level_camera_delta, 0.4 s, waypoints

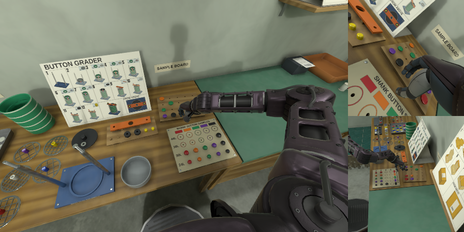R 52 532 421, 0 100 -1, -51 1 86, 31, tips 13 17 105, 20 61 105, 6 61 105, -8 34 55, -18 33 50. Base. Head -20 51. Camera 582, 0 78 63, 100 0 0

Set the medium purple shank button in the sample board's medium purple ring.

R408507533501496500499t500501500i500500500m500500500r500500500l501500500 B500500500 E501500
